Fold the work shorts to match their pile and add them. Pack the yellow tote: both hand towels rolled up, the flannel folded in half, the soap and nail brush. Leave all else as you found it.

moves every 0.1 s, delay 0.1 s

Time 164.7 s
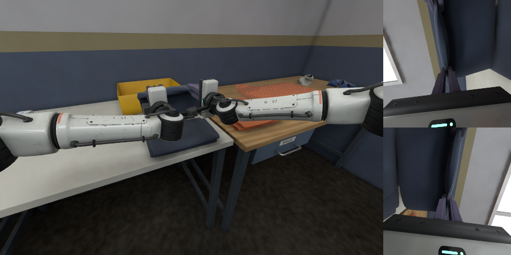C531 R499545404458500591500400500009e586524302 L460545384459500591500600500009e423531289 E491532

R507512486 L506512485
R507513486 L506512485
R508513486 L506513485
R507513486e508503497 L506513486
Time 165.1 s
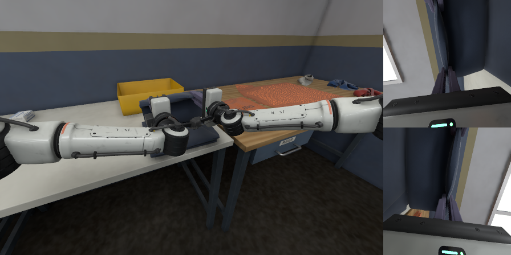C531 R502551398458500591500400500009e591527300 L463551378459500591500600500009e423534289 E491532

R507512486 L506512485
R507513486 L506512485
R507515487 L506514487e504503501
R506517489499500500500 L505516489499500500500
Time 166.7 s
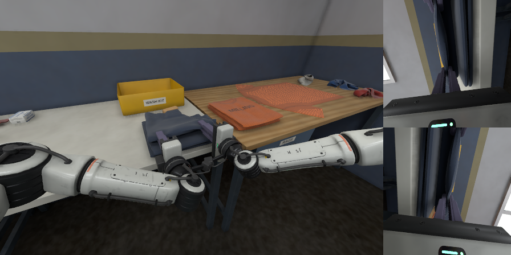C531 R510576380458505590498400505009e601537296 L471577359459506591502600495009e428547291 E491532

R504513493 L503512493499500499500
R503512494 L502512494
R502508497499500500500 L501507496499499500500
hold
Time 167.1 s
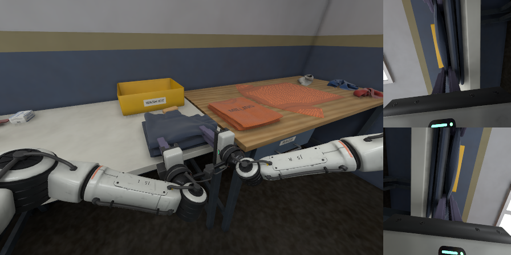C531 R511581377458507591497400506009e602540296 L472581357459507591503600494009e429550290 E491532

hold
hold
R501499501500500500509e498495501 L500499500500500500509
R501497501500500500514e500493500 L500497500499500500515
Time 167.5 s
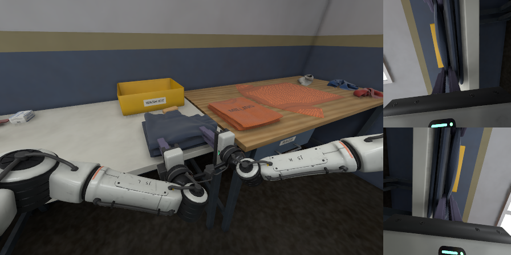C531 R511582377458508591497400507009e602540296 L472581357458508591503600493009e430551290 E491532

R500496501500500500508e500495500 L500496500499500500508
R500497500499501500516e502498499 L499496500500500500516
R499496500e502499499 L500498500
R499495500500500500517e499497500 L500496501500500500510
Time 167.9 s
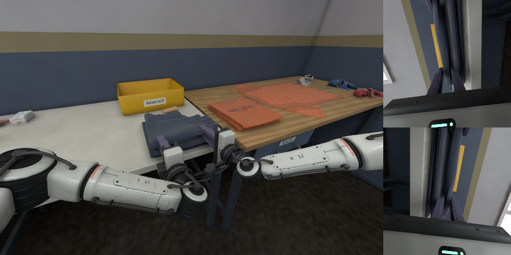C531 R511580377459508591497400508017e602538296 L472580356459508591503600493019e429549290 E491532

R500494500e499496500 L500495501
R500498499 L500496500
R502498495 L503497495
R504498490 L505499490e504496501
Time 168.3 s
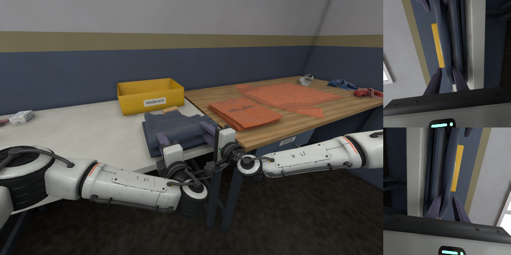C531 R512579377458508591497400507034e602537296 L472578356458508591503600493034e429549291 E491532

R505498488 L506499488e508488502
R505499488 L506499488e514478503
R505500488 L507499488e520469502
R505499488e511506493 L506499488e524463500
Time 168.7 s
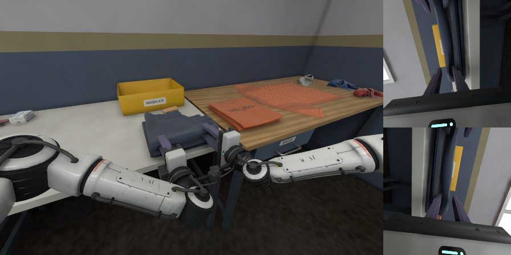C531 R514578372458508591497400507034e605537294 L474578351459508591503600493034e433543291 E491532

R505498488e512507491 L504499488e520471499
R505500488e510506493 L504499488e516480498
R505500489 L505500488e517482497
R505499489 L505500488e519482496
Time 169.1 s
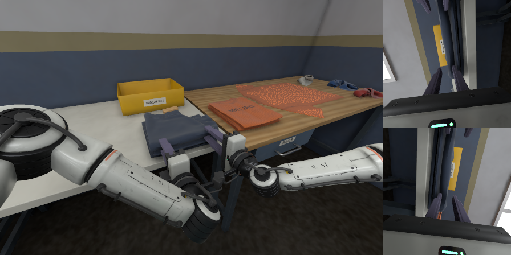C531 R516578366458508591497400507034e609539290 L477578346459508591503600493034e442531291 E491532

R506499488 L505499488e517485496
R505499488 L505499488e515487496
R505500488 L505500488e515490496
R504500489 L505500490e516489495
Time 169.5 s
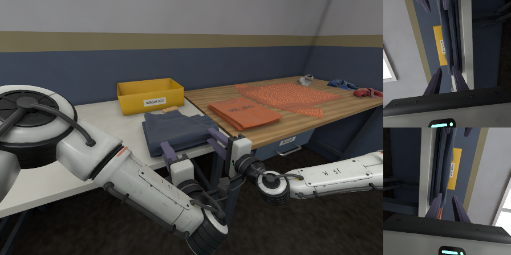C531 R518577361458508591497400507034e613540288 L479577341459508591503600493034e449524289 E491532

R503500493 L503499494
hold
hold
L500501500
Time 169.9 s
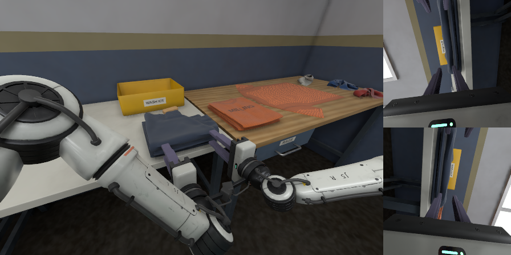C531 R519577359458508591497400507034e614540286 L480577338459508591503600493034e453521288 E491532

R500498500 L500498499
R501487499 L498487497
R501475497 L495475495e493478494
R501469496 L494470494e491474492
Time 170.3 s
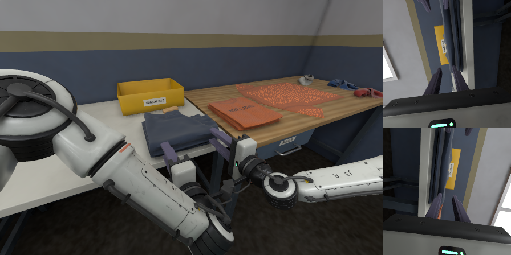C531 R519574358458508591497400507034e615539285 L479573337459508591503600493034e452520287 E491532

R501469496 L495469494e494469488
R501470497 L494470494e499463483
R502471496499501500503 L493471493500499499503e501462479
R506481494495505503500 L489482491498496495500e497470482
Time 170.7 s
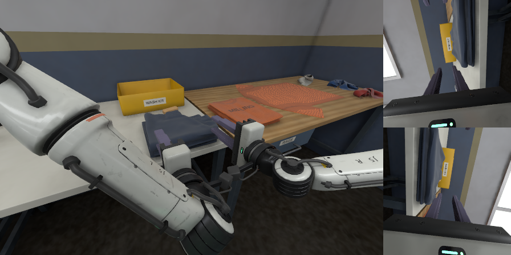C531 R520560357459508591497400508034e618533282 L476560335459508591503600492034e449506282 E491532

R510493491491510505506 L484493489495493491506e491478486
R512498490488512506500 L482498489494491489500e488482488
R512498490488512507500 L482499488494491489500e487483488
R513498490488512507500 L483499487494491488500e486482486
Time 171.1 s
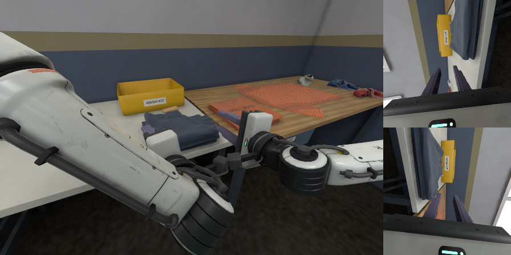C531 R524557353470519594507403521040e617527281 L470557330452520585518597487040e446495275 E491532

R512499489488512506505 L483499488494491488505e484482485
R512499488488513506500 L483499488493492489500e484483484
R512500488487513506503 L483499488493492489503e482484483
R512500488487512506500 L483499487494491488500e478489487
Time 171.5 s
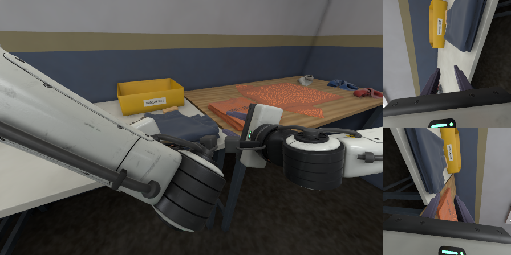C531 R530556347485533593522409536048e614522282 L462556325447537576536591481048e439487269 E491532

R512499488488512506503 L484499487494491488503
R512499488488512506500 L484499487494491489500
R512499488487513507503 L483499487494491489503
R512499487487513507500 L484499487494492489500
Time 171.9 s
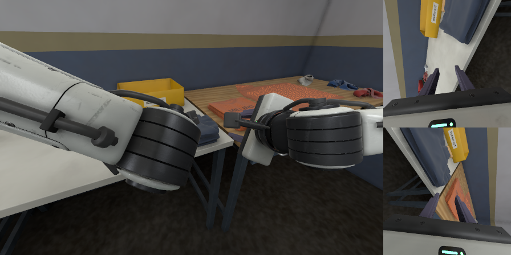C531 R535556342497549587538420547054e612516282 L455556319445553564554581479054e428484264 E491532

R511499486488512506503 L484499487493492489503
R511499487488512506500 L485498488494491489500
R511499487488512506503 L485498488494491489503
R511499486487512506500 L485498487494492489500
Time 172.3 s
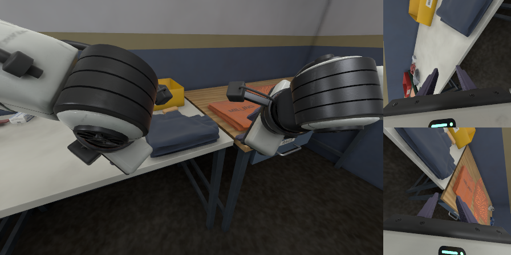C531 R540555336507565576554434552060e610513282 L448555314448568552570569480060e416485261 E491532

R510498486487512506503e499492496 L485498487494492489503
R510498486488512507500 L485498487494491489500
R510498486488512506500 L485498487493491488500
R510498486488512506500 L486498487493491488503e477507485
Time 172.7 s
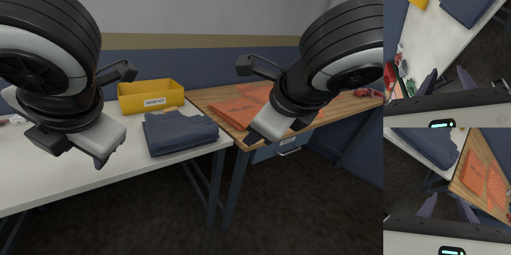C531 R544554330511578561570450551063e610510280 L442554308456581539583553483063e404488256 E491532

R510498485488513506505 L486498486494491489505
R510498485488513506500 L486497487494492490500
R509497485488512507503 L486497487494492489503
R509497485487512507500 L486498487494491489500
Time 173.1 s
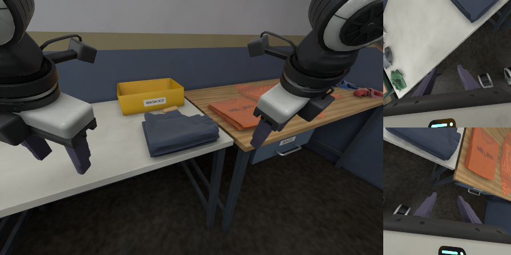C531 R548553323513589543583466545071e611509279 L435553302467591526592537490071e393492249 E491532

R509497485487512506503 L487497487494491489503
R509497485488512506500 L487497487493492489500
R509497485488512506503e505497493 L486497487493492489503
R508497485488512506500e505496492 L487497487494491489500
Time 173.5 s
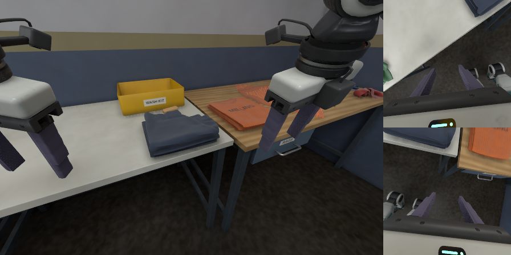C531 R552552316509597524593483533077e613510278 L430552296481597513598520499077e384497244 E491532

R508497485488512506503 L487496488494491489503
R508497485487512506500 L487496488494492489500
R507496487488511506500 L488496488494492490500
R504498492493507504500 L493498493496495494500
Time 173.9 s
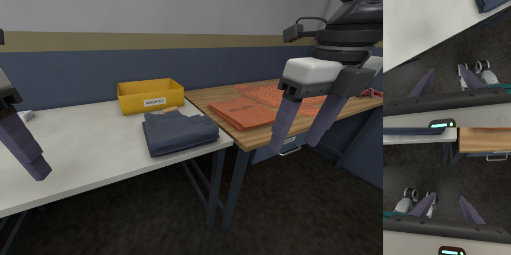C531 R555550310502600504598497518080e615511275 L424550291497600503599503511080e377504238 E491532

R502500497 L497499498
L500500500
R500500500 L500500500
hold
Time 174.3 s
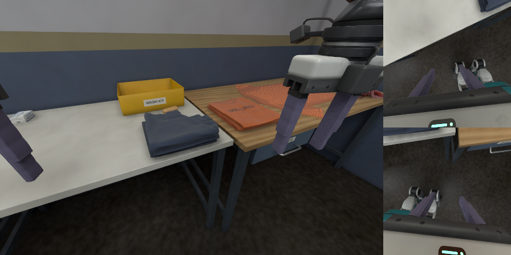C531 R556550308500600500599500514080e617512274 L422550290500600500599500514080e375506236 E491532

B500500504
B500500512
B500500520
B500500528
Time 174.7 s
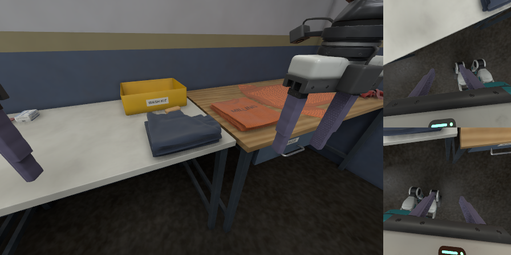C531 R556550308500600500599500514080e617512273 L422550290500600500599500514080e376506237 E491532

B500500536
R499500500 B500500543
L499500499 B500500550
B500500556
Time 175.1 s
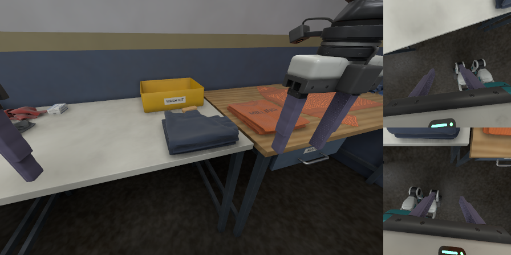C531 R556550308500600500599500514080e617512272 L422550290500600500599500514080e376506238 E491532

B500500562
B500500567
B500500572
B500500575
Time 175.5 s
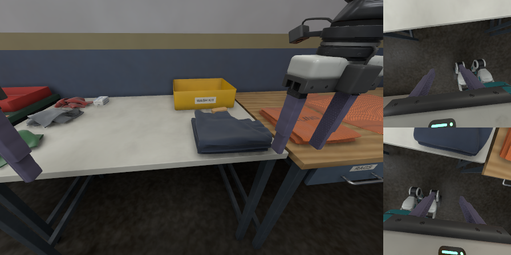C531 R556550308500600500599500514080e618512271 L422550289500600500599500514080e376506239 E491532

R499500501 B500500578
B500500580
R500500500500499500500 B500500582
B500500583
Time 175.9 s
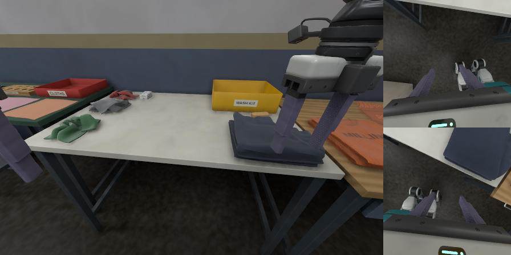C531 R556550309500600500599500514080e618511271 L422550289500600500599500514080e376506240 E491532

L500500499500499500500 B500500582
B500500581
L500500500 B500500579
B500500576
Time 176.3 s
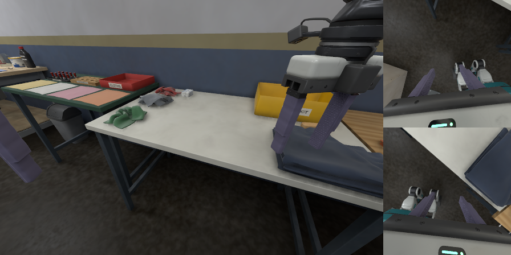C531 R556550309500600500599500515080e618512271 L422550289500600500599500515080e376506239 E491532

B500500572
B500500568
B500500563
B500500557
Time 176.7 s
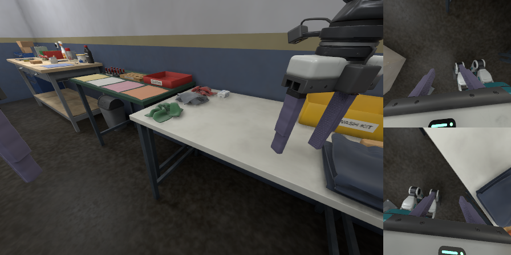C531 R556550309500600500599500515080e618512272 L422550289500600500599500515080e376506239 E491532

B500500551
B500500544
B500500537
R501500500500501500500 L501500501500501500500 B500500530
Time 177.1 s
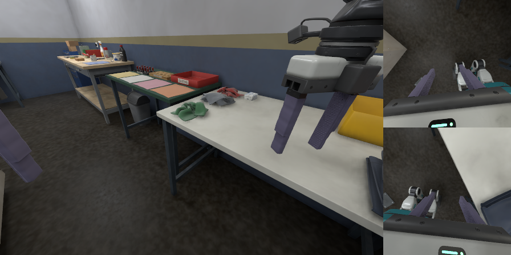C531 R556550309500600500599500515080e617512273 L422550289500600500599500515080e376506237 E491532

B500500522
B500500513
R501500499
B505500501
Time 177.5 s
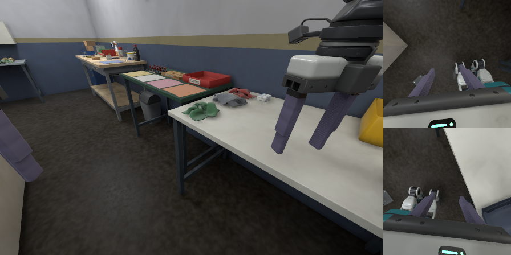C531 R556550309500600500599500514080e616512274 L422550290500600500599500514080e375506236 E491532

B513500500
B523500500
B532500500
R500500501 B541500500
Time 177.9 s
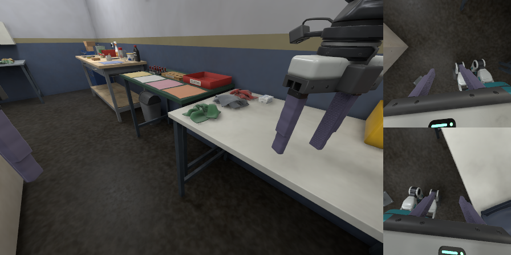C531 R556550308500600500599500514080e617512273 L422550290500600501599500514080e375506234 E491532

B548500500
B554500500
B559500500
B564500500
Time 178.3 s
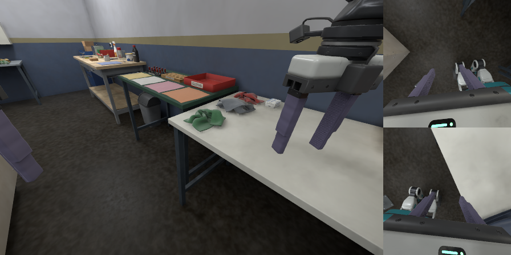C531 R556550308500600500599500514080e617512271 L422550290500600501599500514080e376506233 E491532

B567500499
B568500499
B568500500
B567500500
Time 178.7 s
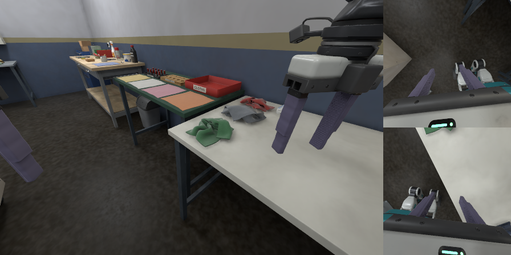C531 R556550308500600500599500514080e617512271 L422550290500600500599500514080e376506232 E491532

B565500500
B561500500
B556500500
B550500500
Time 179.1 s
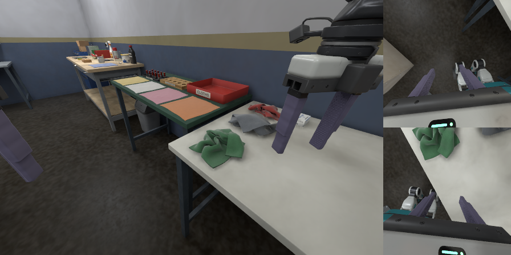C531 R556550308500600500599500514080e617512271 L422550290500600500599500514080e376506233 E491532

B543500500
B535500500
B526500500
B517500500
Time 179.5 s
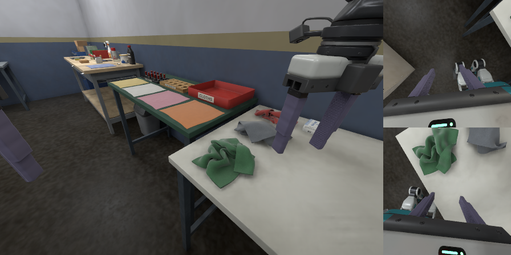C531 R556550308500600500599500514080e616512273 L422550290500600500599500514080e376506234 E491532

B508500499
B501500496
B499500488
B500500478
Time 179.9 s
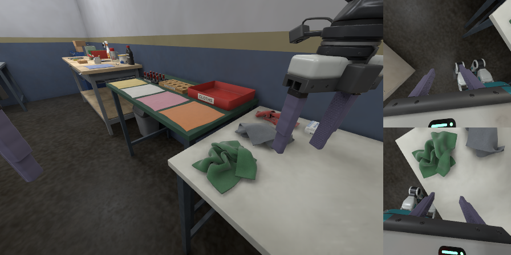C531 R556550308500600500599500514080e616512275 L422550290500600500599500514080e375506236 E491532

L501500501 B501500468
L501500501 B501500459
R501500499 B500500451
B500500443
